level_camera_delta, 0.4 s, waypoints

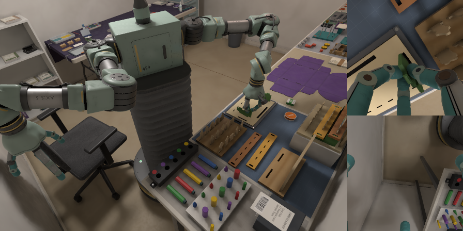R -417 472 337, 0 100 0, 92 0 38, 142, tips 0 -82 147, 71 41 147, -71 41 147. L 314 690 742, -4 100 -3, -75 -5 -65, 2, tips 0 11 146, 6 -6 145, -5 -6 146. Base. Camera 781, -6 68 73, 100 9 0

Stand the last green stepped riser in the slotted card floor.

R500500499 L500523504500492500504t500483490i483512488m517513486 B500500500
